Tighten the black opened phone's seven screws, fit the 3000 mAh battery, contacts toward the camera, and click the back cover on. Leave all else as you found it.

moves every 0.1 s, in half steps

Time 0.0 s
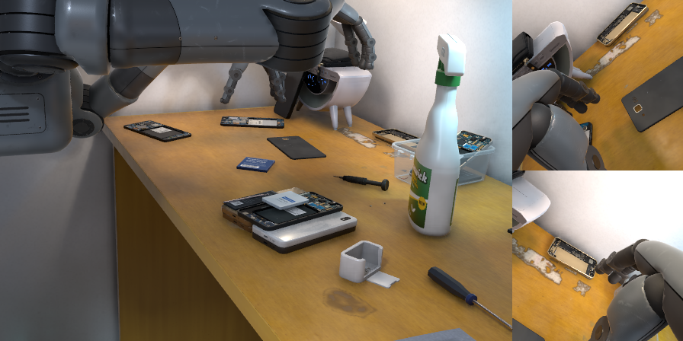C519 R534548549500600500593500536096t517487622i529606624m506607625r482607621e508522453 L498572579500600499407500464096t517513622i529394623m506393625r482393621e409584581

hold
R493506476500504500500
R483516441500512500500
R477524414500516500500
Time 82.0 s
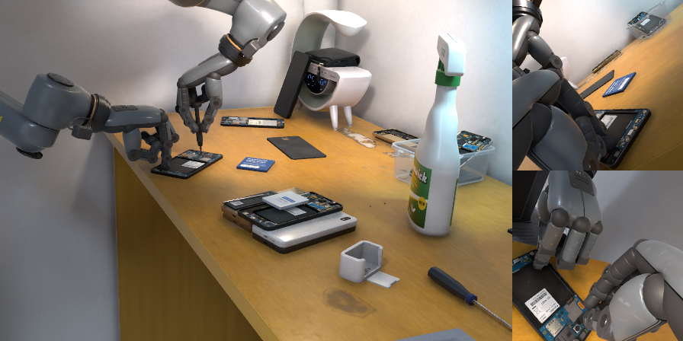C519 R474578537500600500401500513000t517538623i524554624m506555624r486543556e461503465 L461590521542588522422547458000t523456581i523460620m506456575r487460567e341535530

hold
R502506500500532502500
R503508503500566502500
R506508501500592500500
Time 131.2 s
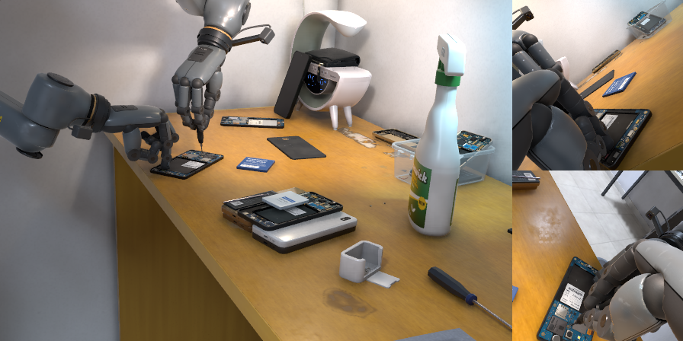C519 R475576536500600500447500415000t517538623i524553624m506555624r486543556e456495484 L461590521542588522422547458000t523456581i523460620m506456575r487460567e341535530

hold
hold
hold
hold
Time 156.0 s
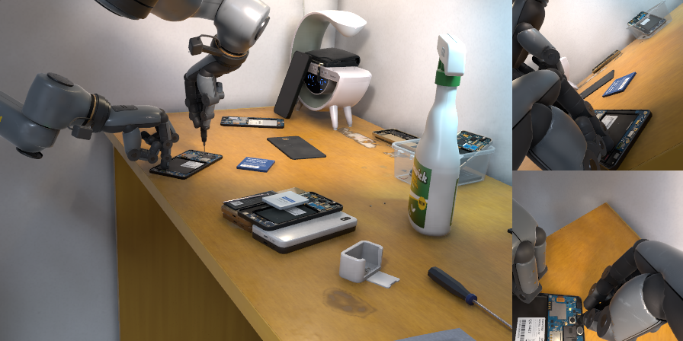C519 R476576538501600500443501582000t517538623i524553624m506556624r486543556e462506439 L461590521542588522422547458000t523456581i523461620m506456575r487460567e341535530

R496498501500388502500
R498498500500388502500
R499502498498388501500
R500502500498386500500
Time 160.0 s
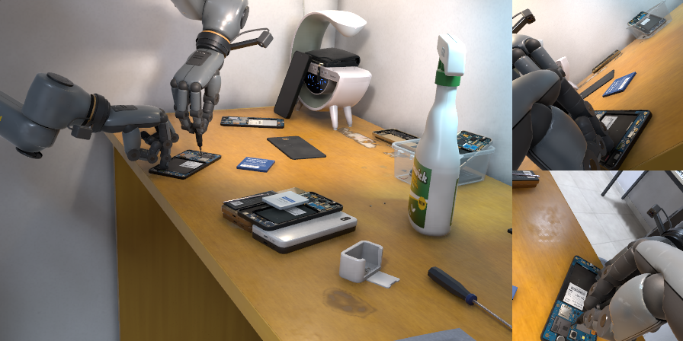C519 R475577536500600500447500415000t517538623i524553624m506556624r486543556e454496485 L461590521542588522422547458000t523456581i523462619m506456575r487460567e341535530

R502498500
R500498500t501519492i500494497m500485492
Rt500514495i500496499m500488494
R500502502
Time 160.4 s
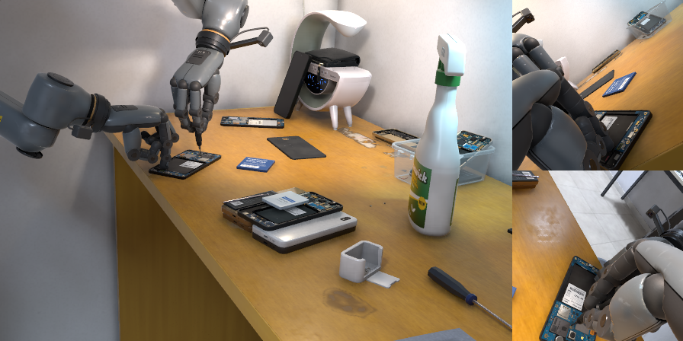C519 R474577536500600499447499415000t517538623i524554624m506556625r486543556e455496485 L461590522542588522422547458000t523456581i523462619m506456575r487460567e341535530

R501506502
R501508502i500495498
R500506500
Rt500516494m500487493
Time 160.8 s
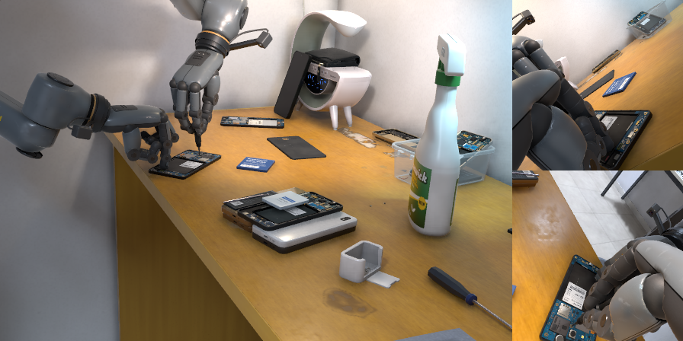C519 R474578536500600499447499415000t517538623i524553624m506556625r486543556e454496485 L461590522542588522422547458000t523456581i523462619m506456575r487460567e341535530

Rt501519492i500494497m500486492
Rt501521491i500493497m500485492
Rt502522490i500492497m500484491
hold
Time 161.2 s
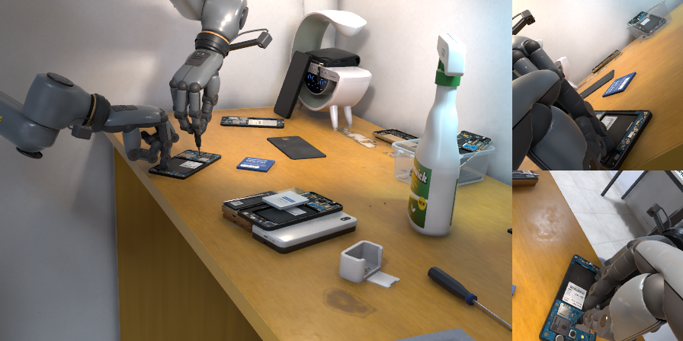C519 R474578536500600500447500415000t517539622i524553624m506556624r486543556e454496485 L461590521542588522422547458000t523456581i523462619m506456575r487460567e341535530

hold
hold
hold
hold
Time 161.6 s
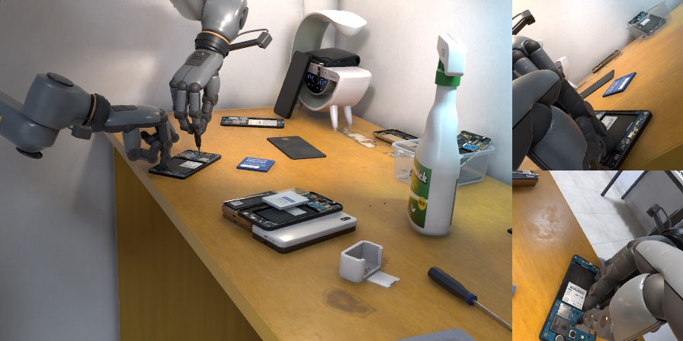C519 R474578536500600499447499415000t517539622i524553624m506556624r486543556e454496485 L461590521542588522422547458000t523456581i523462619m506456575r487460567e341535530

hold
Li500503499
hold
R502504500500516500500
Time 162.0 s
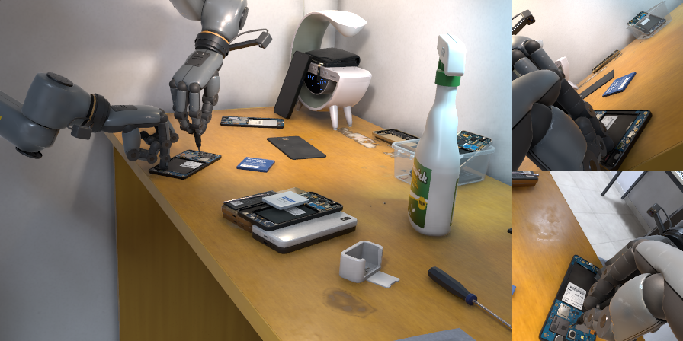C519 R474578536500600499446500416000t517539622i524553624m506556624r486543556e454496485 L461590521542588522422547458000t523457581i523462620m506456575r487460567e341535530

R500506502502544500500 Li500502498
R500508502502572500500 Li500502498
R500508502500594500500 Li500502499
R499508504500606502500e530516435
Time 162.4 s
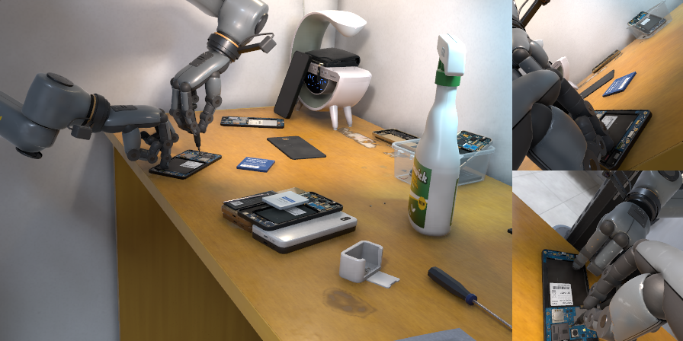C519 R473578536501600500409501458000t517539622i524553624m506556624r486543556e457498480 L461590522542588522422547458000t523456581i523461619m506456575r487460567e341535530

R499508504501610502500 Li500503499
R501508504501610502500
R503508503501610502500
R505508503501610502500 Li500503498
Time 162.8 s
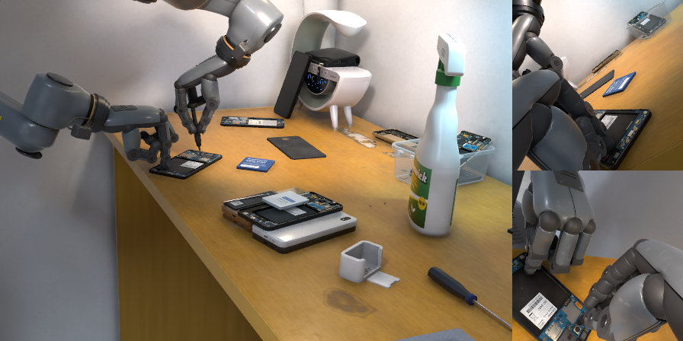C519 R473578537501600500407501536000t517539622i524553624m506556624r486543556e462503460 L461590521542588522422547458000t523456581i523461620m506456575r487460567e341535530

R505508503501610502500e498524388 Li500502499
R507508504501610502500
R508508502500608502500
R506508501502604500500
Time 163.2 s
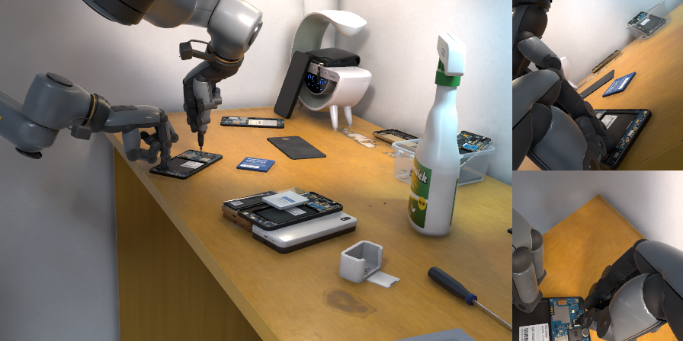C519 R474578538500600499460501592000t517539622i524553624m506556624r486543556e461508439 L461590521542588522422547458000t523456581i523461620m506456575r487460567e341535530

R504508501502602500500t501521492e453544437
R504508501502602500500e430566459
R504508501502604500500e408580482 Li500502499
R506508499502608500500
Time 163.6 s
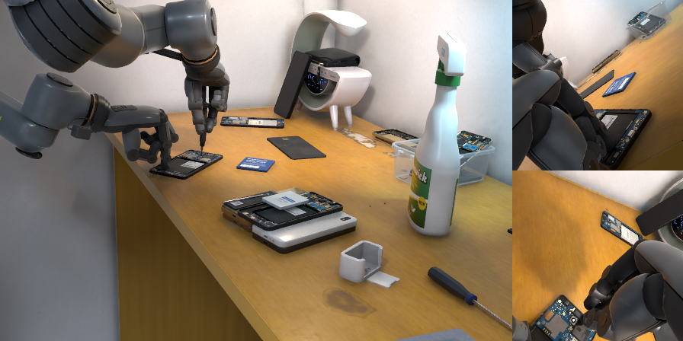C519 R475578538500600500534500594000t517539623i524553624m506556624r486543556e448520430 L461590521542588522422547458000t523456581i523461620m506456575r487460567e341535530

R506508499500612500500
R504508499500598500500
R502508499500558498500 Li500502499
hold
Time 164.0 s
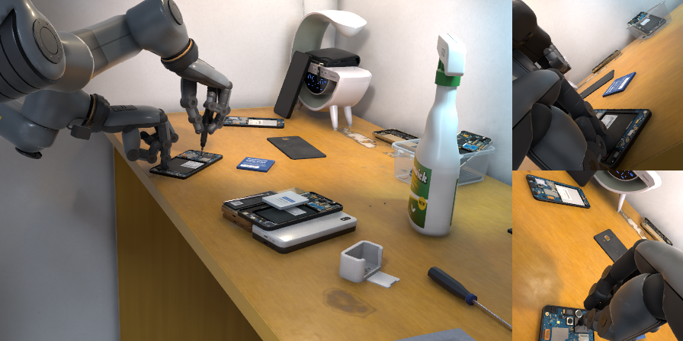C519 R476578538500600501578500563000t516538623i524553624m506556624r486543556e430531437 L461590521542588522422547458000t523456581i523460620m506456575r487460567e341535530

hold
Li500501499
hold
hold
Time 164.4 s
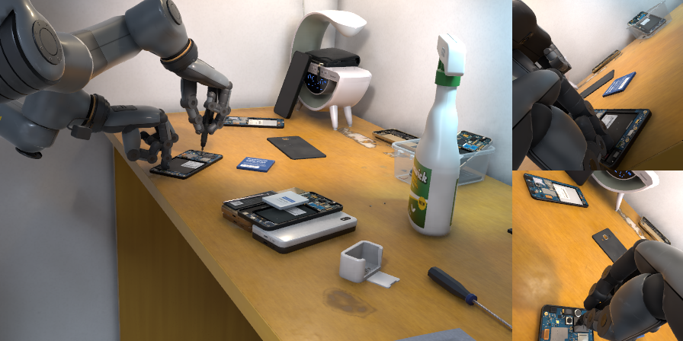C519 R476578538501600501579499562000t516538623i524553624m506556624r486543556e430531437 L461590521542588522422547458000t523456581i523460620m506456575r487460567e341535530

Li500502499
hold
Li500503499
hold
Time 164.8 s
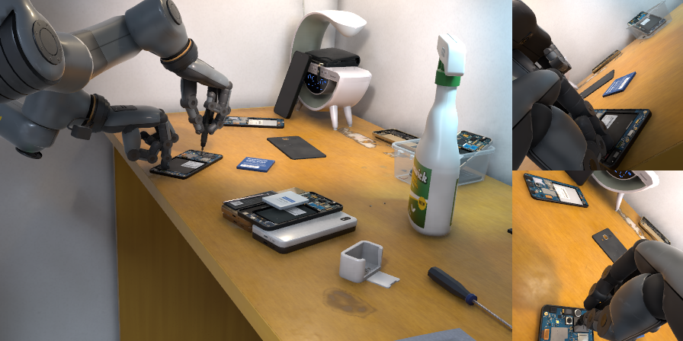C519 R476578538501600501579499562000t516538623i524553624m506556624r486543556e430531437 L461590521542588522422547458000t524456581i523460620m506456575r487460567e341535530

Li500503498
Li500503498
hold
Li500504498
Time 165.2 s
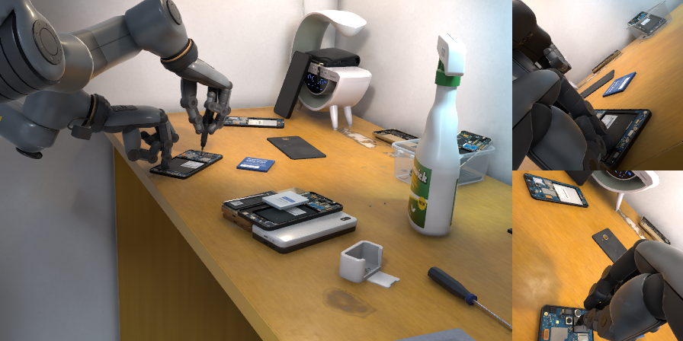C519 R476578538501600501579499562000t516538623i524553624m506556624r486543556e430531437 L461590522542588522422547458000t524456581i523460620m506456575r487460567e341535530

hold
hold
Li500504498
hold
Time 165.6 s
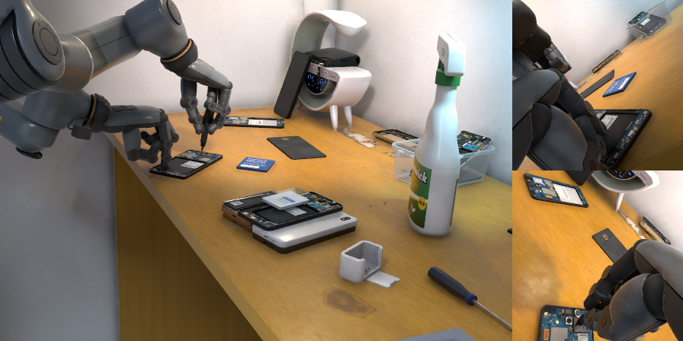C519 R476578538501600501579499562000t516538623i524553624m506556624r486543556e430531437 L461590522542588522422547458000t524456581i523461620m506456575r487460567e341535530

Li500505498
hold
hold
Rt503522490i500493497 Li500504497
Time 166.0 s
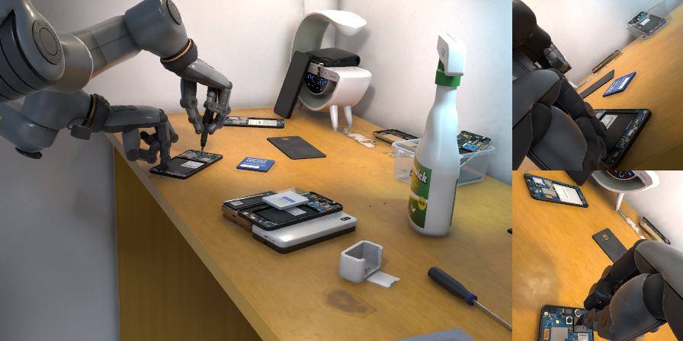C519 R476578538501600501579499562000t516538623i524553624m506556624r486543556e430531437 L461590521542588522422547458000t523457581i523460620m506456575r487460567e341535530

Li500504498
hold
Li500503498
Li500503498
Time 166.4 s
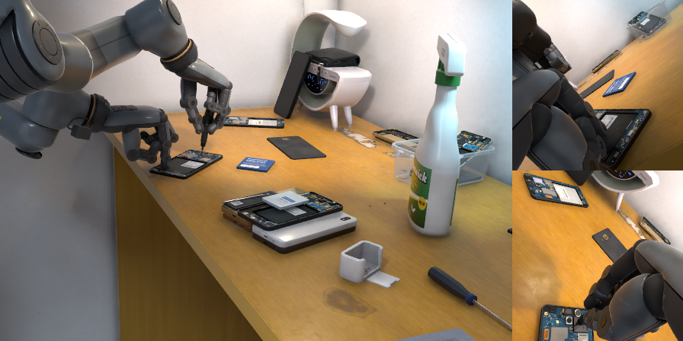C519 R476578538501600501579499562000t517539622i524553624m506556624r486543556e430531437 L461590521542588522422547458000t523457581i523460620m506456575r487460567e341535530

Li500503498
hold
hold
hold
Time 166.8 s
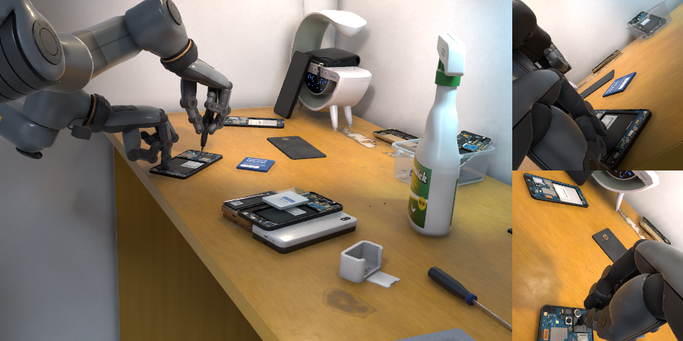C519 R476578538501600501579499562000t517539622i524553624m506556624r486543556e430531437 L461590521542588522422547458000t523456581i523461620m506456575r487460567e341535530

hold
hold
Rt502521491m500483490
Li500503498
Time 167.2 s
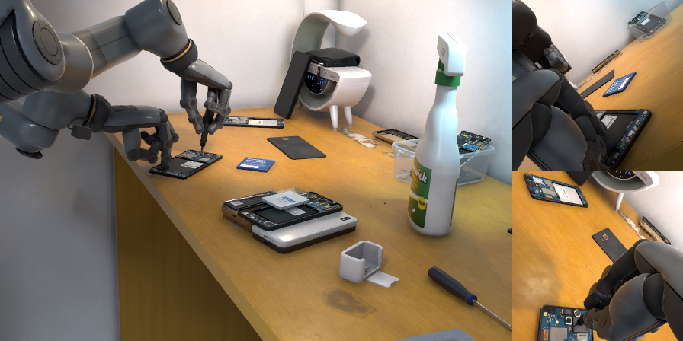C519 R476578538501600501579499562000t517539622i524553624m506556624r486543556e430531437 L461590521542588522422547458000t523456581i523461620m506456575r487460567e341535530

hold
Li500504498
hold
hold
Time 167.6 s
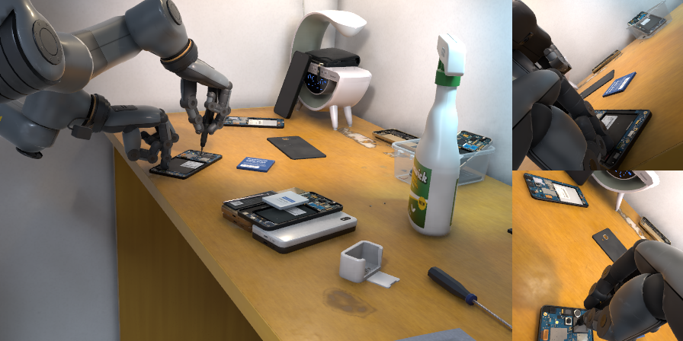C519 R476578538501600501579499562000t517539622i524553624m506556624r486543556e430531437 L461590522542588522422547458000t524456581i523461620m506456575r487460567e341535530

Li500504498
hold
hold
hold
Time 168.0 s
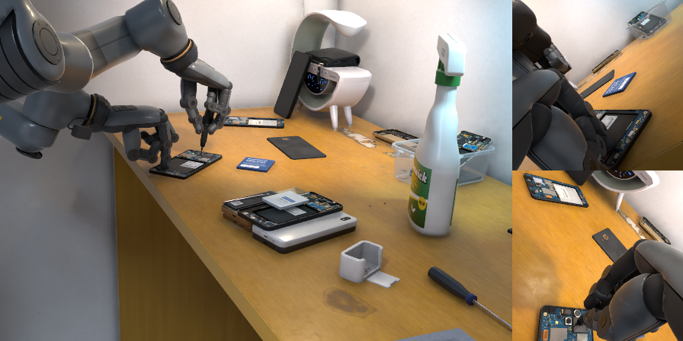C519 R476578538501600501579499562000t517539622i524553624m506556624r486543556e430531437 L461590521542588522422547458000t523456581i523461620m506456575r487460567e341535530

hold
hold
hold
hold
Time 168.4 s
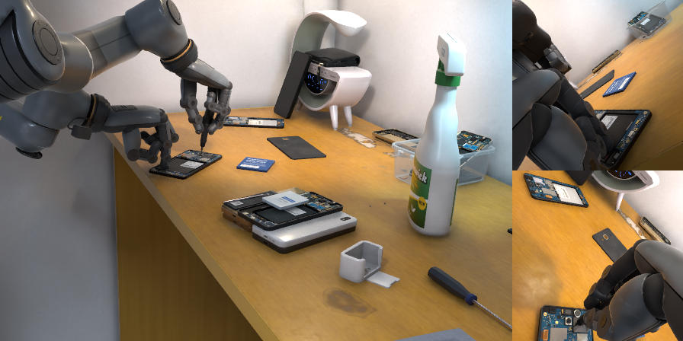C519 R476578538501600501579499562000t517539622i524553624m506556624r486543556e430531437 L461590521542588522422547458000t523456581i523461620m506456575r487460567e341535530

hold
hold
hold
hold
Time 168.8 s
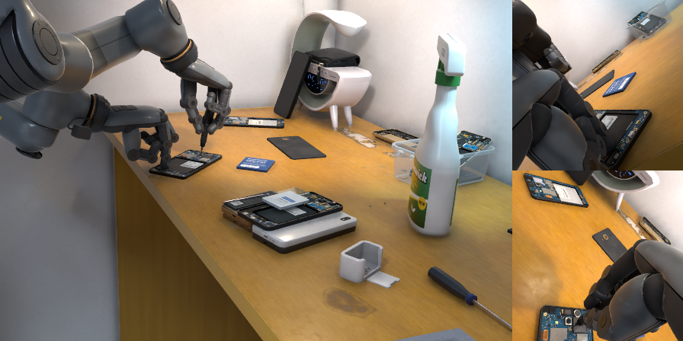C519 R476578538501600501579499562000t517539622i524553624m506556624r486543556e430531437 L461590521542588522422547458000t523456581i523461620m506456575r487460567e341535530

hold
hold
hold
hold
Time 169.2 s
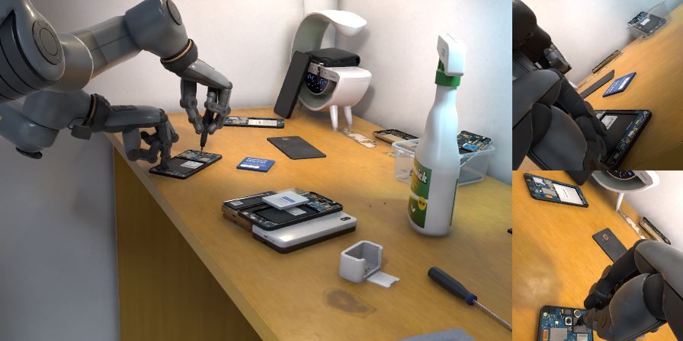C519 R476578538501600501579499562000t517539622i524553624m506556624r486543556e430531437 L461590521542588522422547458000t523456581i523461620m506456575r487460567e341535530

hold
hold
hold
Li500503498
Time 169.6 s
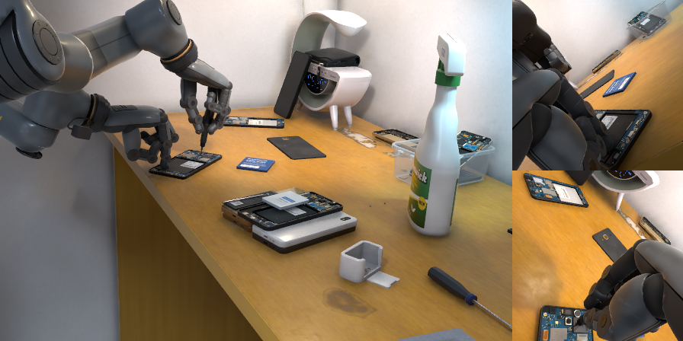C519 R476578538501600501579499562000t517539622i524553624m506556624r486543556e430531437 L461590521542588522422547458000t523456581i523461620m506456575r487460567e341535530

hold
hold
hold
hold
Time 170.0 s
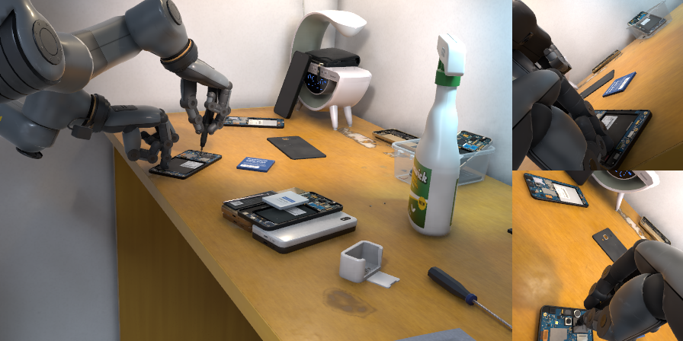C519 R476578538501600501579499562000t517539622i524553624m506556624r486543556e430531437 L461590522542588522422547458000t523456581i523461619m506456575r487460567e341535530

Li500504498
hold
hold
hold
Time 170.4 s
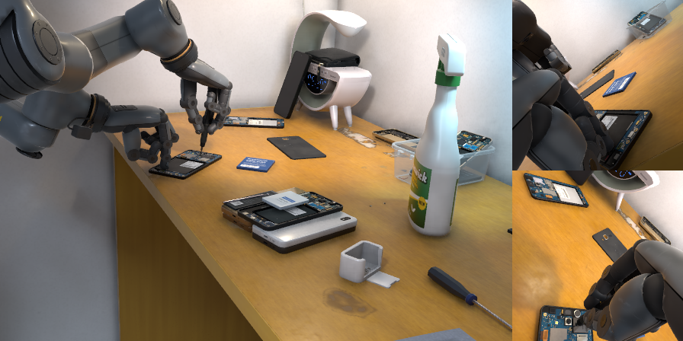C519 R476578538501600501579499562000t517539622i524553624m506556624r486543556e430531437 L461590521542588522422547458000t523456581i523462619m506456575r487460567e341535530

hold
hold
hold
hold
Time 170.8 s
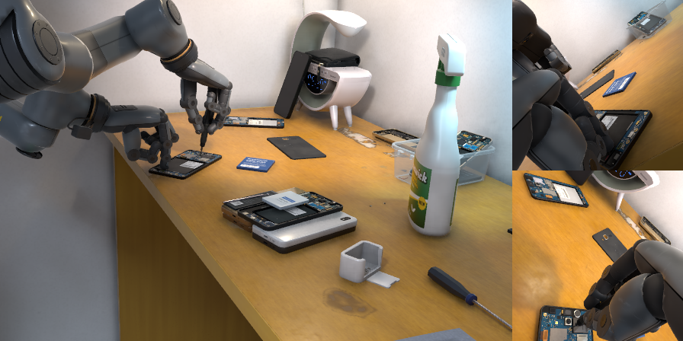C519 R476578538501600501579499562000t517539622i524553624m506556624r486543556e430531437 L461590521542588522422547458000t523456581i523462619m506456575r487460567e341535530

hold
Rt501520491
hold
hold
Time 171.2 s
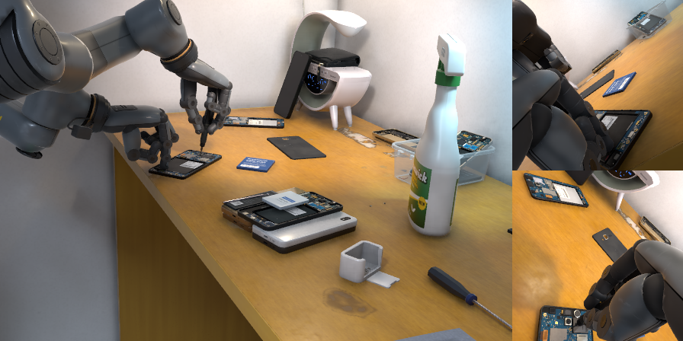C519 R476578538501600501579499562000t517539622i524553624m506556624r486543556e430531437 L461590521542588522422547458000t523456581i523462619m506456575r487460567e341535530

hold
hold
hold
hold
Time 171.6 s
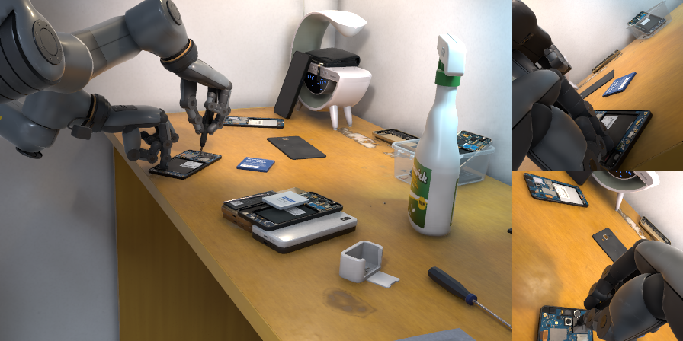C519 R476578538501600501579499562000t517539622i524553624m506556624r486543556e430531437 L461590521542588522422547458000t523456581i523462619m506456575r487460567e341535530

hold
hold
hold
hold
